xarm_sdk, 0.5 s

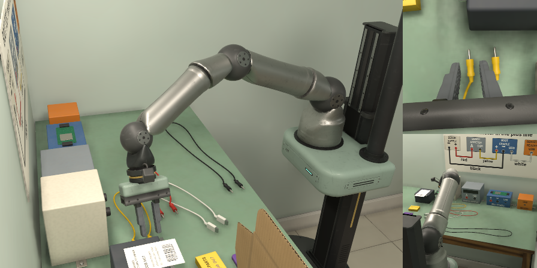R 692 283 39, -3 44 -90, 100 8 0, 26. Base. Camera 874 1077 743, -31 -82 -48, -94 33 4
arm.set_servo_cartesian([692.2, 283.3, 39.5, 179.7, -26.1, 95.0])
arm.set_gripper_position(197)
base.move(0.0, 0.0, 0.0)

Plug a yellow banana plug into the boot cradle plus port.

arm.set_servo_cartesian([692.1, 282.3, 33.8, 179.6, -26.0, 95.0])
